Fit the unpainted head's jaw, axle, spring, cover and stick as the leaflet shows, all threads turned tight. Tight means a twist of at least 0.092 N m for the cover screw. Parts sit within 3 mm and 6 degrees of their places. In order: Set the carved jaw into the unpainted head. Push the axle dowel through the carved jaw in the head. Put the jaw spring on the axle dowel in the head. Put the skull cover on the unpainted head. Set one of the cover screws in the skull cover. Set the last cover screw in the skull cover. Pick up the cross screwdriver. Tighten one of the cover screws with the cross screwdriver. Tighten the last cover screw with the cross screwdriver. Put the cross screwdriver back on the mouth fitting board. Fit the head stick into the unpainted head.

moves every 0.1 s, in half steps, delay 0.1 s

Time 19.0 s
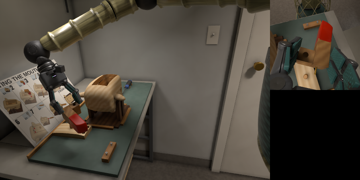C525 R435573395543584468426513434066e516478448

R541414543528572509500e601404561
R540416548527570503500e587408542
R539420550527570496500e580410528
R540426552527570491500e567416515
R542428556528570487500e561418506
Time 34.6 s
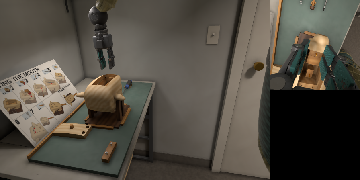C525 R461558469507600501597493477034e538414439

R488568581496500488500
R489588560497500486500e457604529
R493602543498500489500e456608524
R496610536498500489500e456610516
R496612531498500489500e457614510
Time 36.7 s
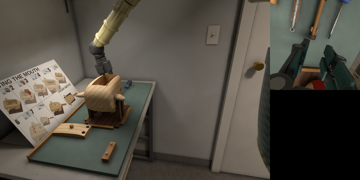C525 R458597493525597494594474478034e522462451

R501552498
R503556499
R500540500
R501530498
R501522498
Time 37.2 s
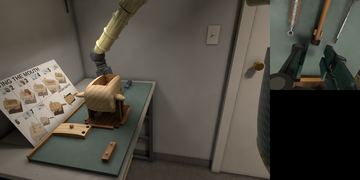C525 R458608493525597494594474478034e520471451

R498512499
hold
hold
R501496498501500498466
hold
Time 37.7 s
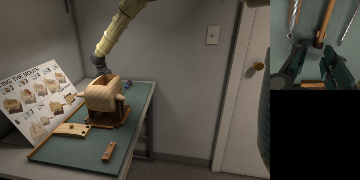C525 R458611493525597494594474478034e519474450

hold
R500500500
hold
hold
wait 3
R500502500
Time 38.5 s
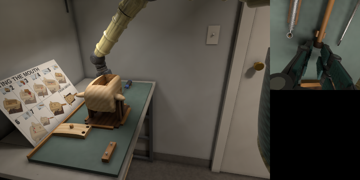C525 R458611493526596494594473478020e518474450

hold
hold
R500464500499498502500e513470509
R499422502499494502500e523434508
R500390500499482502500e524414504
R501376496498470499500e524408496
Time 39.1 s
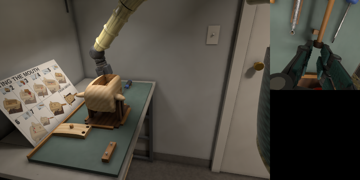C525 R458601494525597495595475481020e521467451

R498370499498464499500e527402491
R501372498501462498500e531402489
R511376490501460498500e539400487
R525386476499456497500e549398487
R549412451498454499500e558396485
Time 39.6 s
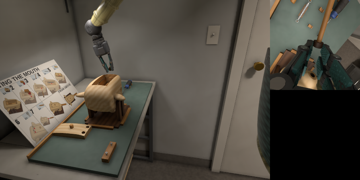C525 R460567492525597504595475516020e530439449

R570442426498454499500e561398483
R583472413499456497500e560412482
R588490409499460497500e552424479
R591500409498462499500e547434476
R588500409498464499500e542438472
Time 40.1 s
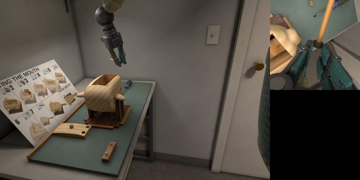C525 R480556472521597515581474553020e546414444

R589498408498462499500e535442468
R589498408499462497500e529446464
R588504409499462497500e519450460
R584516412498460499500e503458454
R571544424498456499500e464482453
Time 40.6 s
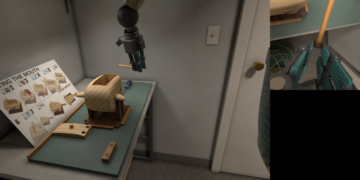C525 R504557447515597521556474579020e554397434

R556576443500454500500e418512446
R527594470500460500500e390542452
R508602488498466499500e392566472
R502576497498476499500e428558496
R503532499e475526502
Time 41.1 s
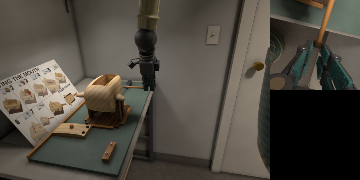C525 R514579437507597525523474594020e533403422

hold
hold
hold
R496502499
hold
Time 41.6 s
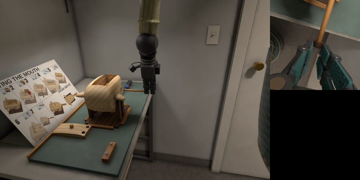C525 R514581437506597525521474594020e530406422

R497498498
R488494497501502503500
R481494497
R481498500
R484500502
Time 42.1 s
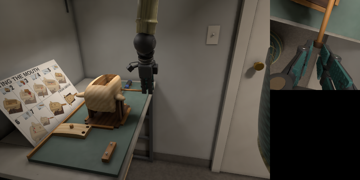C525 R511580436505597525523475594020e529406421

R486498503
R490498501
hold
hold
R492500502
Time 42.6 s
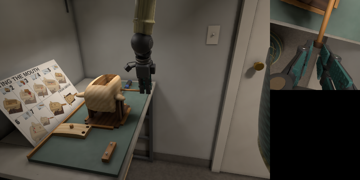C525 R509580437505597525523474594020e528406420

R478500505
R464500508
R460498510
R463498509
R467498507
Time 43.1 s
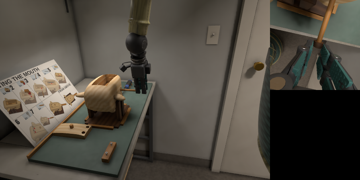C525 R503580438506597525523475594020e528407421

R472498506
R481498504
hold
hold
hold
R478498505
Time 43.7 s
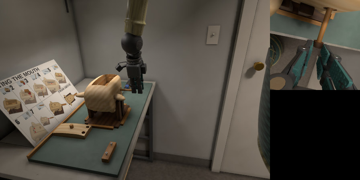C525 R500580439506597525523475594020e528409423

R458498509e503510514
R450500510e502512518
R453500510e500512514
R458498509e499510509
R467498507e498508506
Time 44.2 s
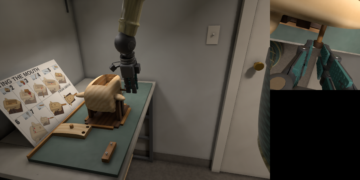C525 R492580441506597525523475594020e529411427

R471498505e498506506
R473498504e498506503
R481498504e498502499
R487498501e498500499
Re498498496
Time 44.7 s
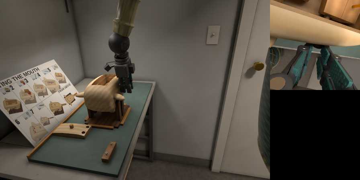C525 R486580442506597525523475594020e529413429

hold
R493498500501500503514
hold
hold
hold
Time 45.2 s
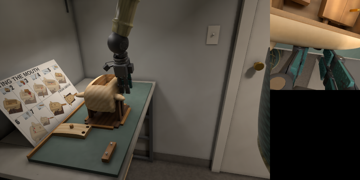C525 R485580442505597525523475594034e528413428

hold
hold
hold
hold
R511502498
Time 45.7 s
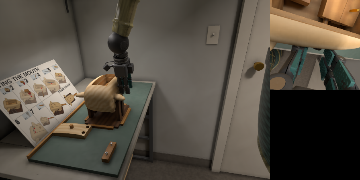C525 R485580442505597525523475594034e528413428

R522504495
R525504495e498496492
R520504494e499496494
R514502497e498498496
R506500499e498498499
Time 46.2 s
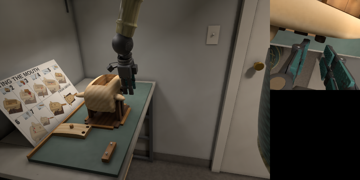C525 R490581441505597525523475594034e528412426

hold
hold
R498498499500500500466
hold
R500500500
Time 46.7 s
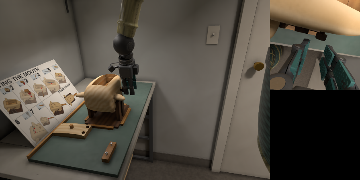C525 R491581441505597525523475594033e527412426

hold
hold
R493500500
R487500501
R486500503
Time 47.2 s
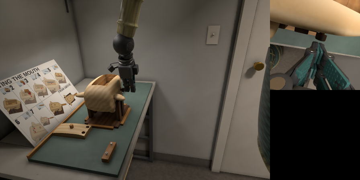C525 R490582441505597525523475594000e527412426

R486500503
R483498503
R481498504
R484500502
R488500500
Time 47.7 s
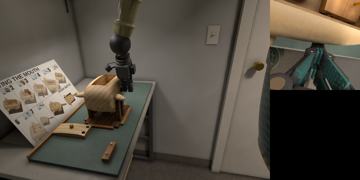C525 R487581442505597525523475594000e527414428

hold
R496498499
R499496502502500501514
R518482512499506502500e526484512
R537468527498516503500e556476532
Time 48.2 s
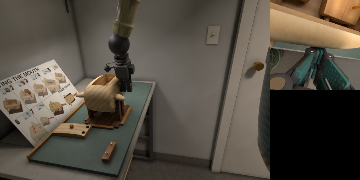C525 R486581443505597525523474594000e527414428

R529470562495534504500e574492563
R507480595493548503500e577520586
R487490611492556505500e572536590
R477500609492558505500
R463508605494558506500
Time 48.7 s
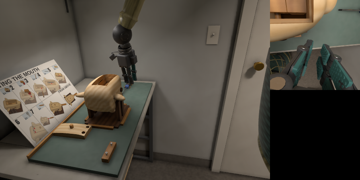C525 R490575462510598518554480582020e545415445

R450518594495558508500
R437530585496558509500e486574539
R427540579499556509500e471580529
R425546575499554509500
R422546571500552512500
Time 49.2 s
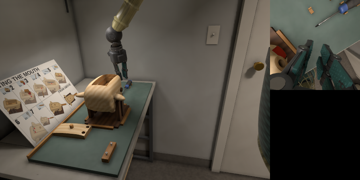C525 R476581488510599506590489541020e546434458

R422544568500552512500
R423544567501554510500
R422546568501554510500e456604502
R427544564501548510500
R455528540500530507500
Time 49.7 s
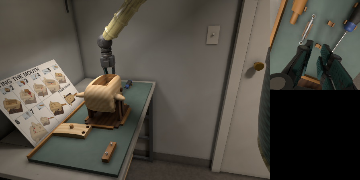C525 R455593508503600500600497491020e534460460

R483508511502510504500
hold
hold
hold
hold
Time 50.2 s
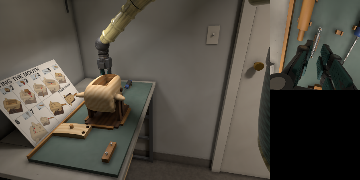C525 R450597513500600500597500477020e531469460

hold
hold
R501496496
R499496497
hold
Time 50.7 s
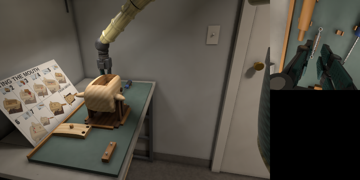C525 R449597513500600500597500478020e531468460

hold
hold
hold
R503524499
R503550502
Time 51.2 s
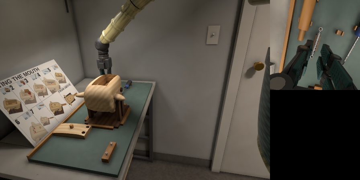C525 R449597513500600500597500478020e531468460

R503556502
R501544503
R501532498499502502500
R499522497
R501512498500500500500
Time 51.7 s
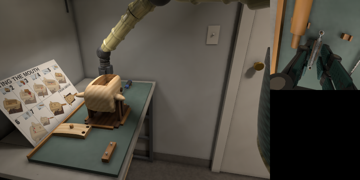C525 R450610514500600499597500477020e529478459

hold
hold
R501498498502500501480
hold
R499498497500500500500
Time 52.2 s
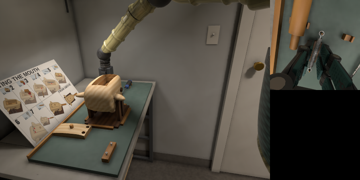C525 R450611514500600500597500477012e528480459

R498498499
hold
hold
hold
R501470498
R502440494
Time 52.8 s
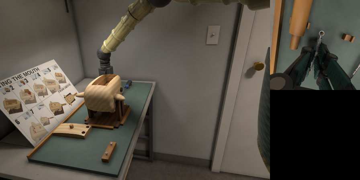C525 R450611514500600500597500477008e528480459

R504418476e516420501
R509412453e520406499
R512408438e523394491
R512408431e519392482
R513406429e521396478
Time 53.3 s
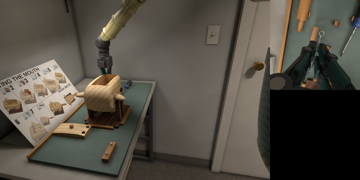C525 R451591505499600500597501477008e533457459

R513406429e524402475
R513410429e523408472
R512412427e522410467
R514422416e518416462
R516438406e514422457
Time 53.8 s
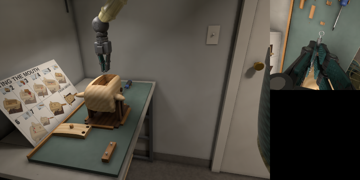C525 R455566486499600500597501477008e540429451

R518458395e506432454
R518476388e497442453
R520490386e492450450
R518500392e486462452
R514524416e475486465
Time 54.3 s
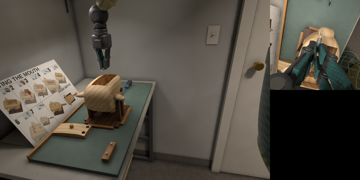C525 R460556458499600500597501477008e541411438

R510546449e469510482
R505564477e468530498
R502562494e468536505
R500536500e482522505
Re494508501
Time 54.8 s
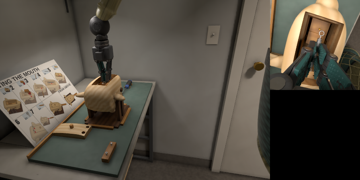C525 R462568445500600500597500477008e533413433

hold
R501498498
hold
hold
hold
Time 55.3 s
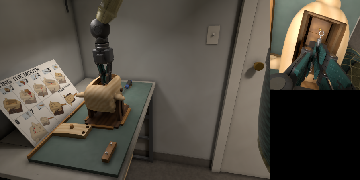C525 R462570445500600500597500477008e532414433

hold
R500506500
R498514503
R498520503
R499520502
